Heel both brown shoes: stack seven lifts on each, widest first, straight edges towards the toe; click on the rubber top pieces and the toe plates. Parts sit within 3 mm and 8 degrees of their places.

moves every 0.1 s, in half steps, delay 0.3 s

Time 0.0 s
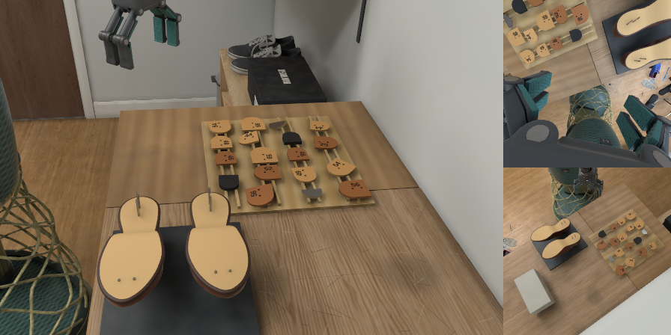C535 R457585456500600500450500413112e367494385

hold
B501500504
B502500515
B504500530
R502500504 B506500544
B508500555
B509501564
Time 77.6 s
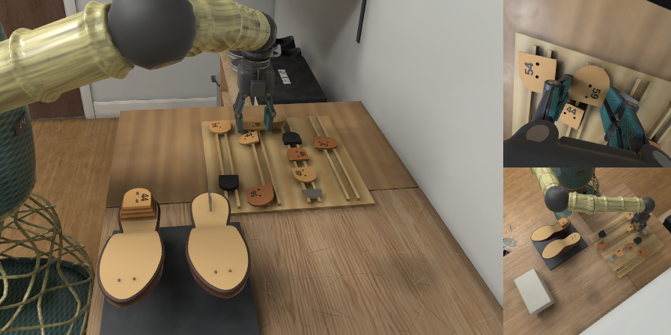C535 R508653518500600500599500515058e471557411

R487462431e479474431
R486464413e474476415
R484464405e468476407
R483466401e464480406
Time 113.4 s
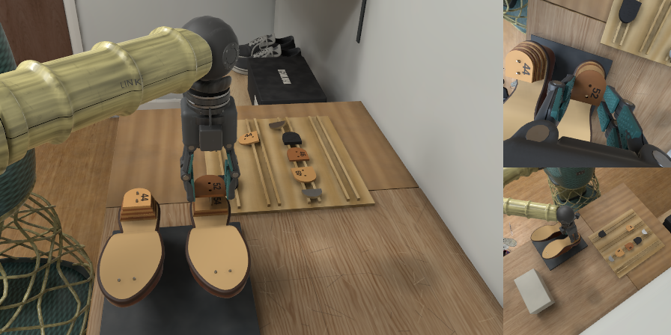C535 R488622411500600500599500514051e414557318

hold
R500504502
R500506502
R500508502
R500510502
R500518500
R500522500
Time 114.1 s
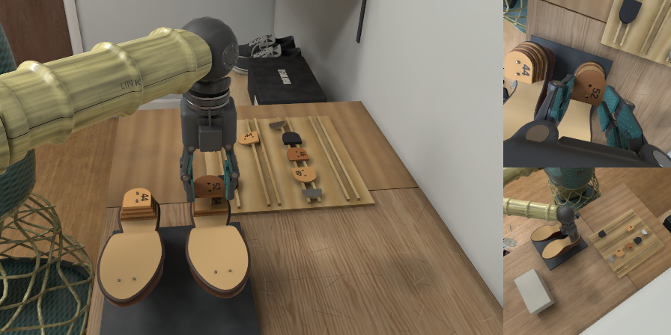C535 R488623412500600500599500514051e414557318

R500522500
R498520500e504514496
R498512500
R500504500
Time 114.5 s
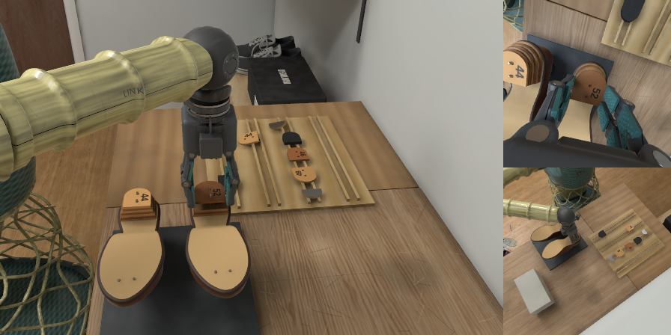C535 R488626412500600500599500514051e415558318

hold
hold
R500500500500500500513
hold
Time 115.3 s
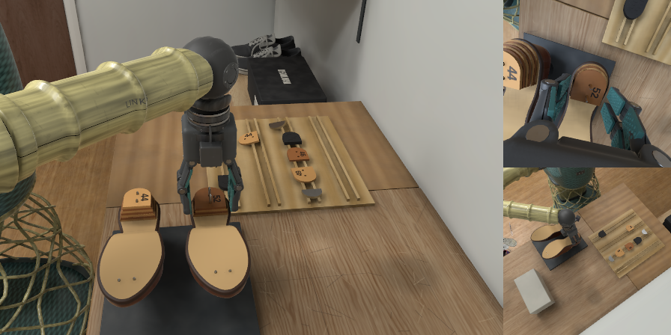C535 R488629412500600500599500514064e415560317

R500476504500500500496
R504464508
R513460517
R524466533
R536480550e544478542
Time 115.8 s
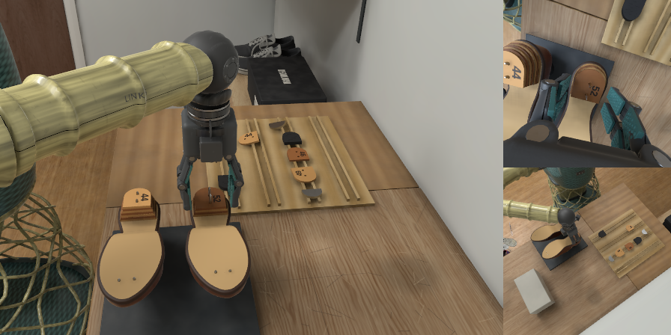C535 R488626412500600500599500514063e415558318

R549494566e561482555
R555508574500498500500e567484565
R558520579e569488571
R558530579500498498500e569498571
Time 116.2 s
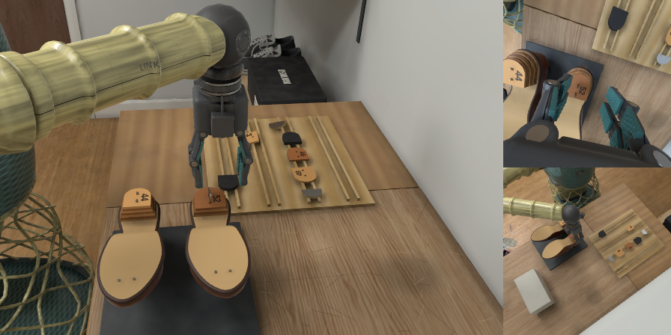C535 R494619419500600500599500514060e421553324

R558542575500498498500
R555548574
R553550574502498498500e561516569
R553550574e559524567
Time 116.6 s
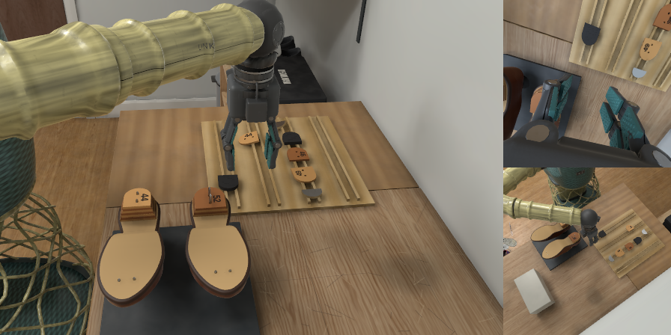C535 R507623435499600499599501515060e436551339

R551548570500498498500e555524570
R549546566500498498500e549524566
R545540560
R538536550502498498500
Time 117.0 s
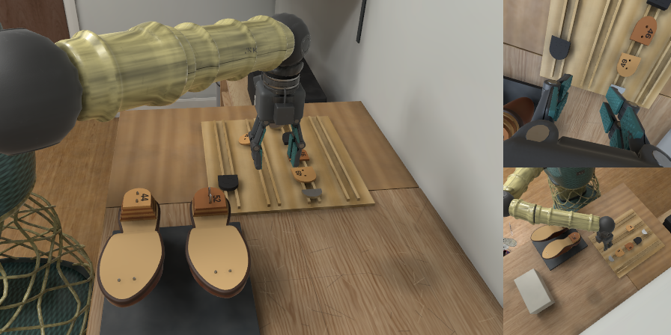C535 R519634451499600500599501517060e451554355

R532530543
R528526535500498498500
R521520527
R515514519500498500500e513516517
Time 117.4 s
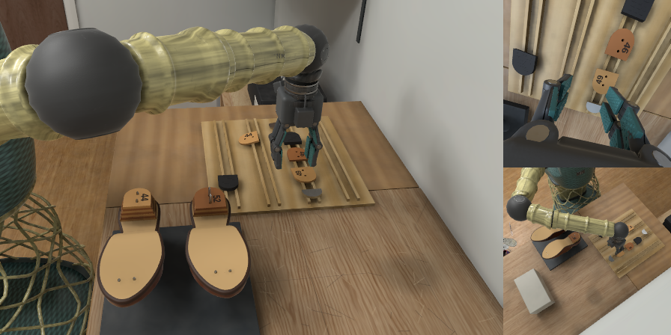C535 R530644466500600500598500518060e462560372

R509508512
R506504506
hold
hold
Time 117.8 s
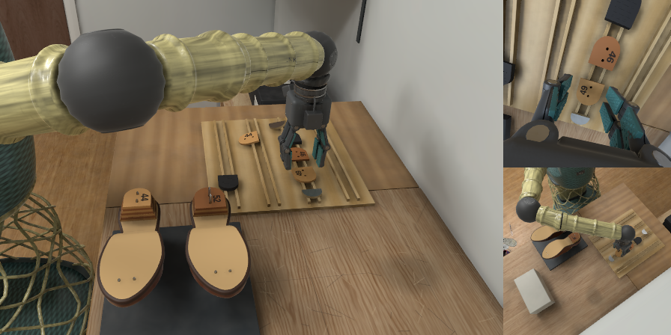C535 R534647471499600500598501519060e465562377

hold
hold
hold
R500508500
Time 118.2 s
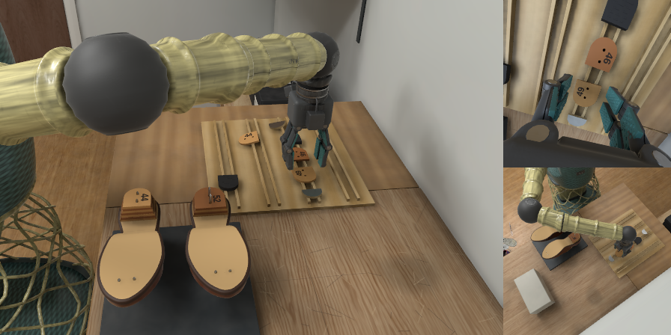C535 R535648472500600500598500519060e466563378

R500516498500498500500
R500524498
R500526498
R500520500
R500512502
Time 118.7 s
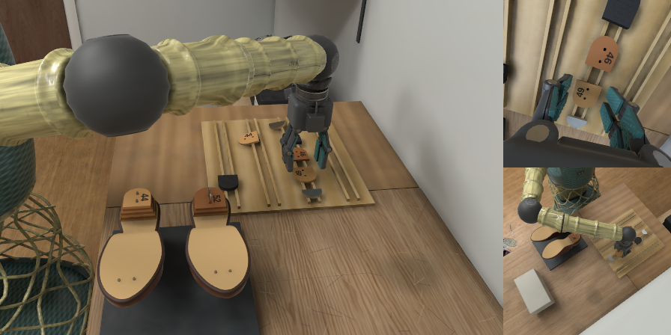C535 R535650471500600500598500520060e466563378

hold
hold
R500500500500500500478
hold
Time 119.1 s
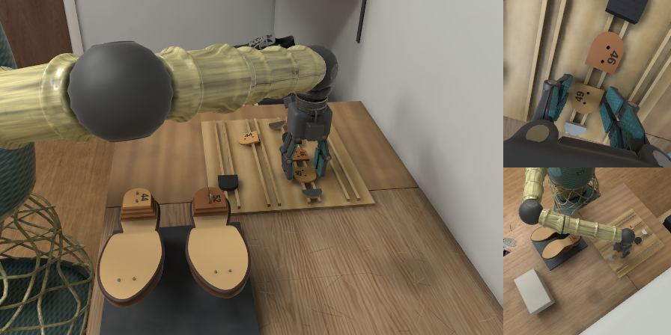C535 R535654471500600500598500520060e467565378

hold
hold
hold
hold
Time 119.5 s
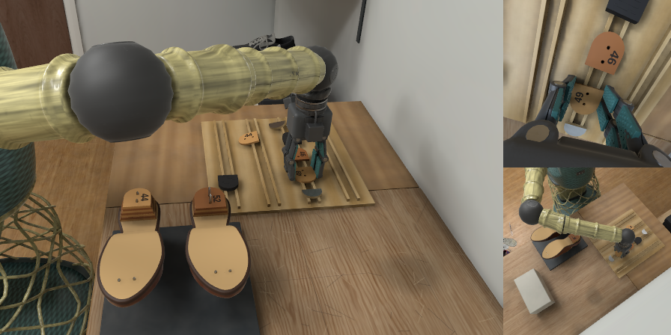C535 R535654471500600500598500520048e467565378

R500490500e498500494
R500482500e498500494
R496470494500504500500
R489460488500510500500
R483456479500522500500
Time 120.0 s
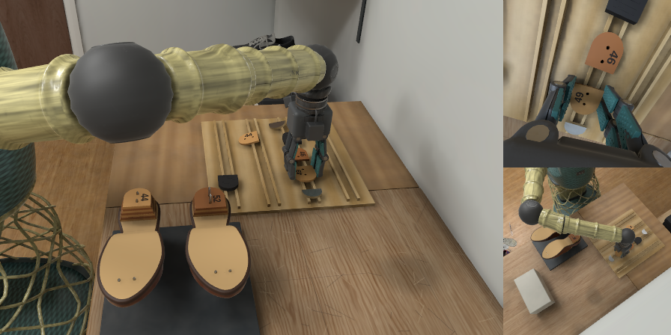C535 R535653471500600500598500520048e467565378

R479464471500538500500e477470471
R474470465500554500500e472468467
R472472463500562500500e470466467
R470472463500564500500e469464469
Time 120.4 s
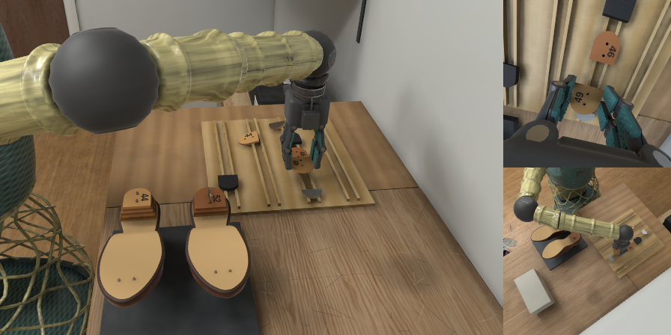C535 R532645468500600500600500507048e464560374

R470472463500566502500e469464471
R472472463498566502500e467464474
R472474463498564502500e467464474
R470474463500564500500e465464474
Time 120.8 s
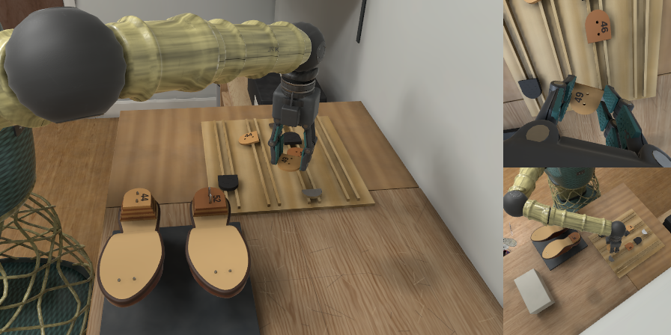C535 R526639460501600500592499461048e457553367

R470472463500566500500e463464474
R470474463500566502500e461466476
R472474463500566502500e461466478
R472474463498564500500e461466480
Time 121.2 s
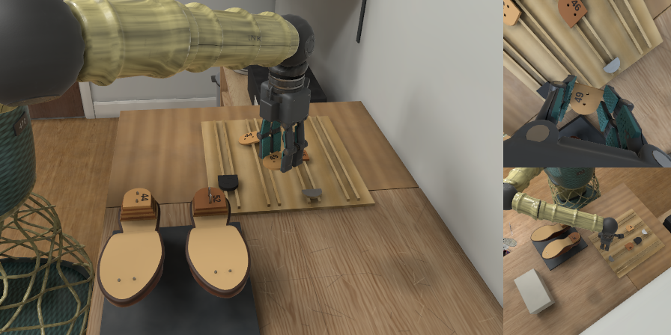C535 R519633451501600500562500421048e449544361

R472472463498564500500e459464480
R472474463500566500500e457464480
R470474463500566500500e457466482
R470476461500566502500e455468482
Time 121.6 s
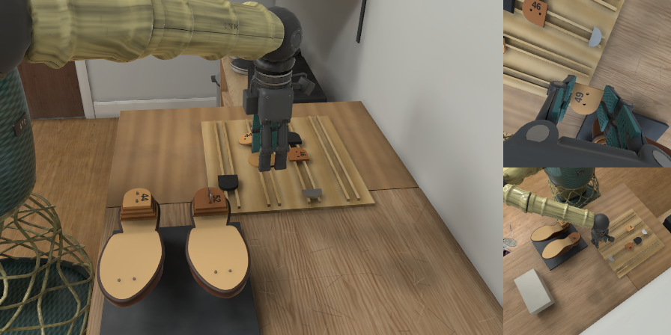C535 R512626442500600500510500400048e437535354

R470478461500564502500e453468482
R470482461498564500500e455470484
R468486459498566500500e453470484
R468490457500566500500e453472484
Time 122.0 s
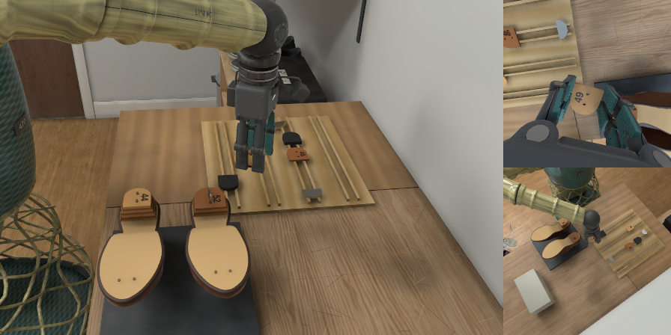C535 R506621433500600501460501408048e427528350

R468494459500564500500e453474486
R466496460498564502500e453474488
R468498457498564502500e453476490
R468500459500558500500e455478488
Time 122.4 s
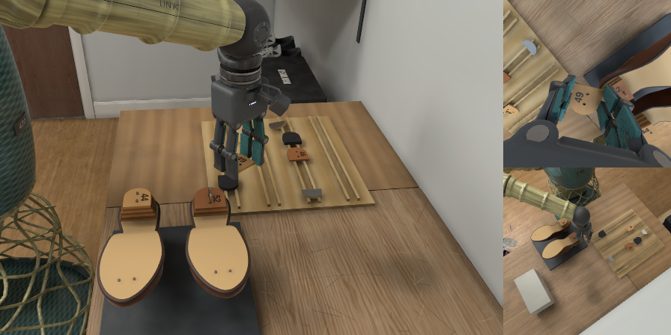C535 R499619425501600500425501434048e419523347

R470504463500550500500e459484488
R477510469498532500500e471492489
R483512479498514500500e483498489
R489510488500506500500e494500492
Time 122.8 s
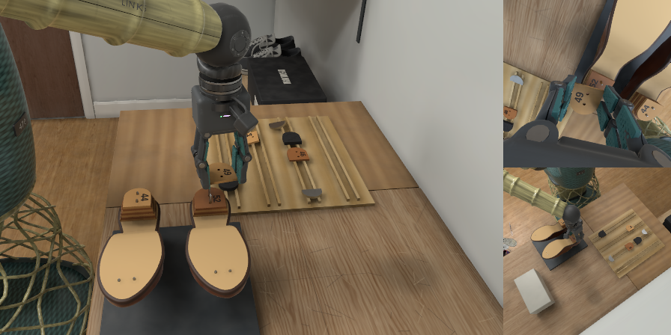C535 R492619416500600500403500475048e408518344

R496508494
hold
hold
R500500502
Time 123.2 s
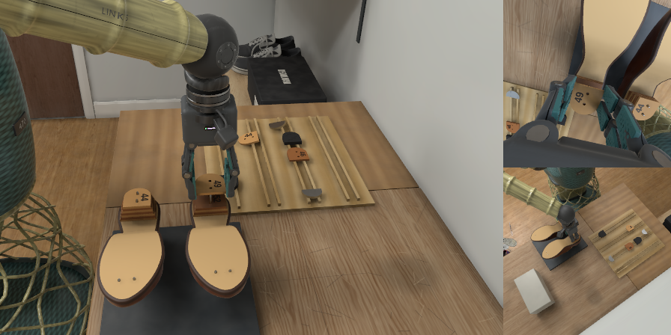C535 R489622412500600500401500486048e404517341

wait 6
R500502502
R500506500500498500500
R500510500
R500510500
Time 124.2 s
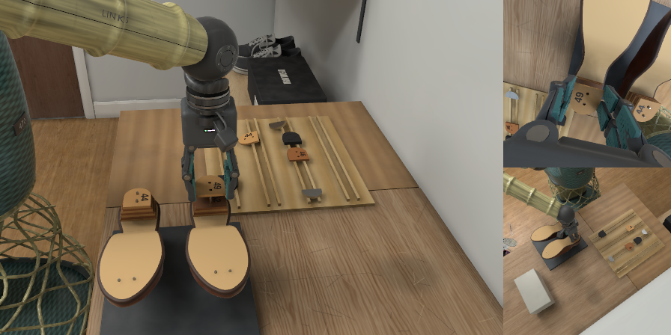C535 R489622412500600500401500486048e404517341

R500510502
R500510502
hold
hold
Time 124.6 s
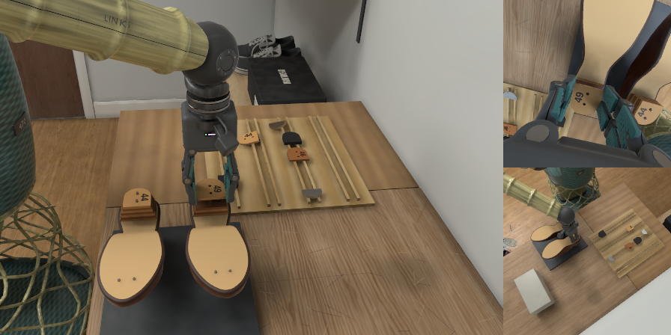C535 R489624412500600500401500485048e405517341

hold
R500506500
R500512500
R500512500
R500508502
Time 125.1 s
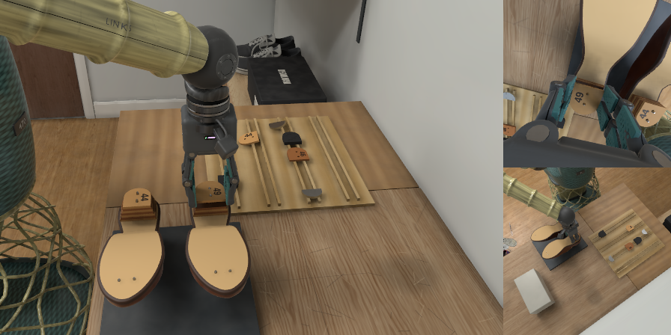C535 R489625412500600500401500485048e405517342

R500504502
hold
R500500500
hold
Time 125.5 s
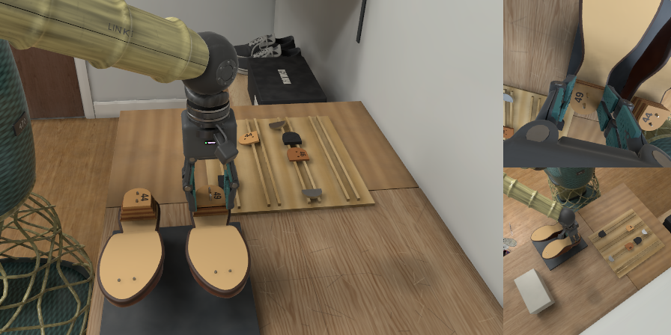C535 R489628412500600500401500485048e406518342

R500500500500500500513
hold
hold
hold
R500498502
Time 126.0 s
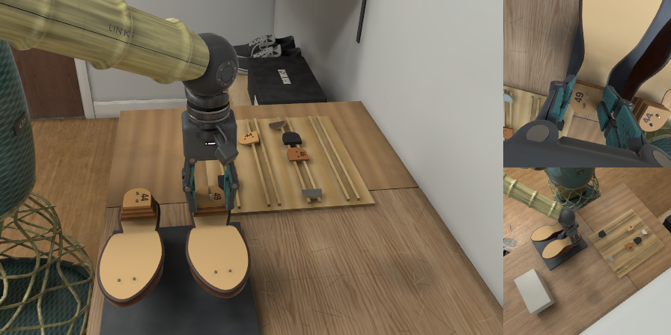C535 R489628412500600500401500485053e406518342

R500490502e498502498
R500480502500500500496e494500498
R502468508e494494504
R509462520e501488514
R522470539e519486531
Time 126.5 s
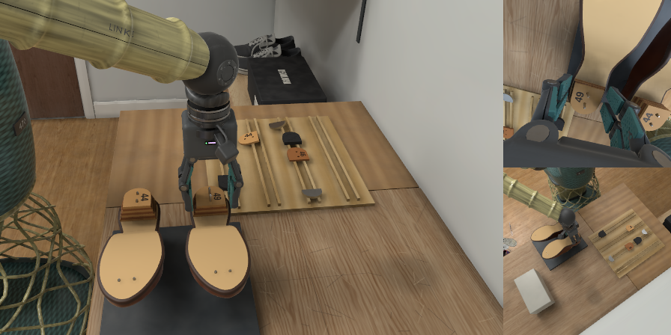C535 R489627412500600500401500485061e406518342

R535482556e540488548
R545496574e557490563
R550506586e568494575
R552520590500500500500e574500579
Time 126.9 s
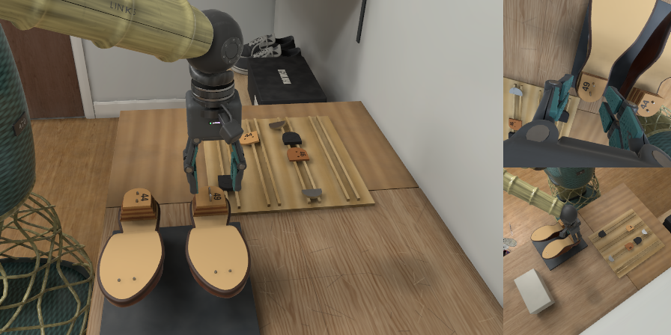C535 R491620416500600500401500485057e407515345

R554530590e576508579
R554540588e574516579
R550544588e570522579
R550546586e568526577
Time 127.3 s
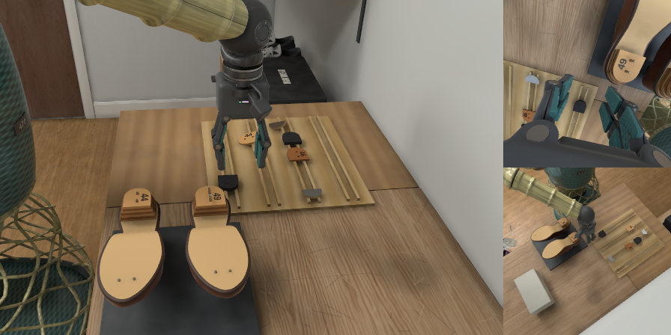C535 R502621434499600500401499485057e421514361

R552544586e566530577
R552544584e562534577
R550544582e556536576
R544540576e549536570
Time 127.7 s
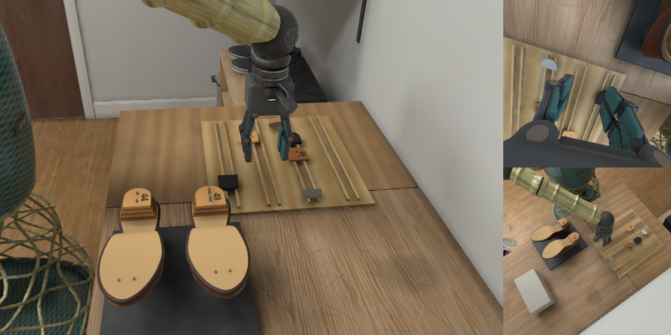C535 R514631453499600500401499485057e438519379

R539536568e543536562
R535532558e534532552
R530526549e528528545
R526520539e522522535
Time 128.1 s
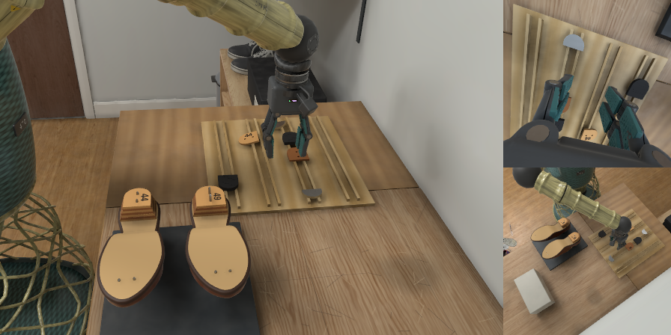C535 R525640471499600499401499485057e451527396

R519516529e515518527
R513510519e509512518
R507506512e504506510
Re502502504
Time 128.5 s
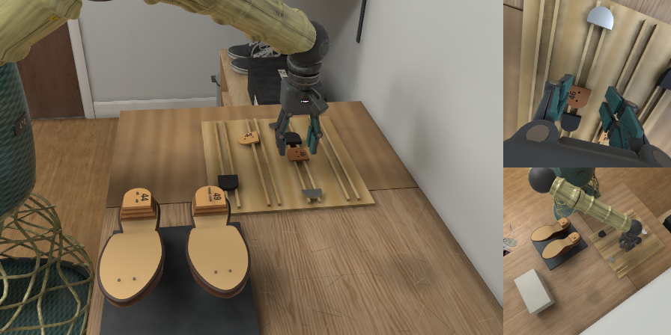C535 R532646482499600500401499485057e458533406

hold
R500500500
hold
hold
